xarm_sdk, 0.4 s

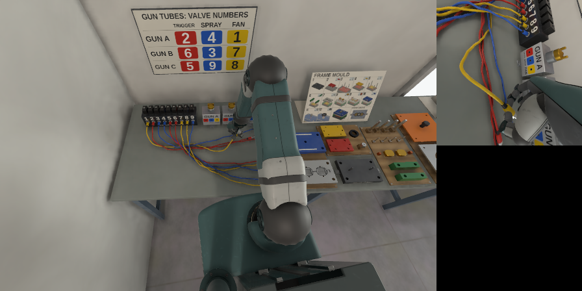R 567 -50 78, -14 -41 -90, 80 49 -35, 1, tips 16 35 106, 22 57 108, 6 45 63. Base. Head -10 59. Camera 7 161 948, 51 -9 -86, -17 -98 0
arm.set_servo_cartesian([566.9, -50.4, 77.9, -159.0, 14.7, 127.3])
arm.set_gripper_position(10)
arm.move_thumb(16.5, 34.8, 105.6)
arm.move_index(21.7, 56.7, 107.7)
arm.move_middle(6.4, 45.2, 62.8)
base.move(0.0, 0.0, 0.0)
head.move(-10.0, 59.0)

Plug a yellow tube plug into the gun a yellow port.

arm.set_servo_cartesian([596.3, 1.4, 79.3, -150.1, 11.5, 150.5])
arm.set_gripper_position(0)
arm.move_thumb(21.4, 48.8, 98.6)
arm.move_index(21.4, 44.5, 100.3)
arm.move_middle(6.4, 44.5, 62.8)
